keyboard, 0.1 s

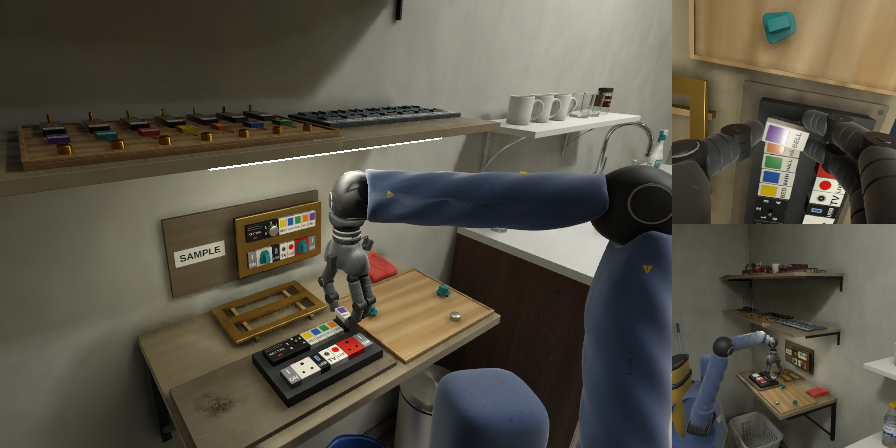R 30 523 773, 0 100 1, 69 1 -73, 38, tips 0 -32 177, 15 28 178, -15 31 178. Base. Camera 602, 1 38 93, 100 -2 0

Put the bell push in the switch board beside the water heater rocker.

> a1 f1 s1 q2 x3
